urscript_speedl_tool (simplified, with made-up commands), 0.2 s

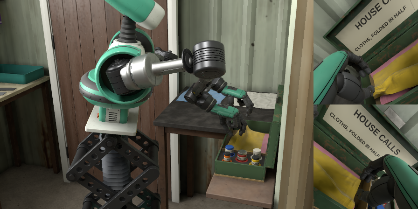R 283 605 1317, 29 95 -10, 92 -31 -23, 22, tips 15 28 124, 23 65 125, 7 65 125, -10 40 66, -22 39 59. L 348 603 1495, 30 95 -10, -87 31 38, 26, tips 15 -26 124, 24 -67 125, 6 -67 126, -10 -40 66, -22 -40 59. Base. Camera 1487, -1 34 94, 100 3 0

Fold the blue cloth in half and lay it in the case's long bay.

right: speedl(in_tool([0.004, 0.002, -0.067, 0.14, 0.04, 0.01]), a=5)
right: rq_move(198)
right: set_thumb([0.000, 0.000, 0.000])
right: set_index([0.000, 0.000, 0.000])
right: set_middle([0.000, 0.000, 0.000])
right: set_ring([0.000, 0.000, 0.000])
right: set_little([0.000, 0.000, 0.000])
left: speedl(in_tool([-0.004, -0.005, -0.064, -0.14, 0.03, -0.01]), a=5)
left: rq_move(185)
left: set_thumb([0.000, 0.000, 0.000])
left: set_index([0.000, 0.000, 0.000])
left: set_middle([0.000, 0.000, 0.000])
left: set_ring([0.000, 0.000, 0.000])
left: set_little([0.000, 0.000, 0.000])
set_base([0.000, 0.000, 0.00])
